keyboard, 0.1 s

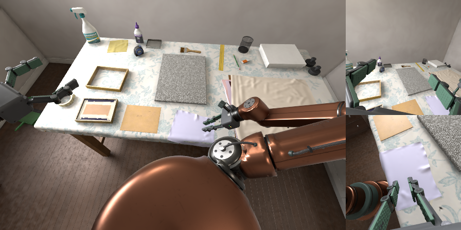R 181 727 356, -55 83 12, 24 2 97, 28. L -355 336 353, 47 14 87, 86 13 -49, 138. Camera 808, 0 86 50, 100 0 0

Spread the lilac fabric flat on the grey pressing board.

R> r12 L> r12
